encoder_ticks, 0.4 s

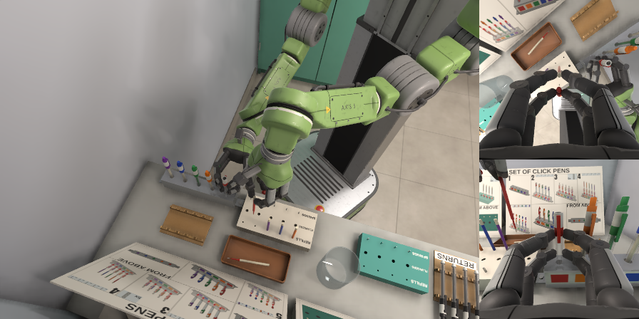R joints -17 -17 31 52 148 -34 -45, 566 30 83, 82 57 -1, 57 -82 0, 7, tips 19 -11 146, 18 12 147, -18 11 146, -18 -11 146. L joints -8 -16 79 49 45 -129 142, 539 140 192, 18 0 -98, -3 -100 0, 5, tips 18 10 146, 18 -10 147, -18 -11 149, -18 11 148. Torso joints 752. Base. Camera 745 354 833, -29 -42 -86, -80 59 -2
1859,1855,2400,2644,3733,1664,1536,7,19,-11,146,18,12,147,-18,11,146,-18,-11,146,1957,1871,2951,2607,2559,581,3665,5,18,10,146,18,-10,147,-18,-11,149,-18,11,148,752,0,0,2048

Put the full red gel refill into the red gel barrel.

1859,1851,2405,2647,3727,1668,1540,0,18,5,138,18,-11,135,-18,-9,135,-18,10,135,1877,2003,2996,2486,2660,469,3617,3,18,10,146,18,-10,147,-18,7,141,-18,-7,140,750,0,0,2048
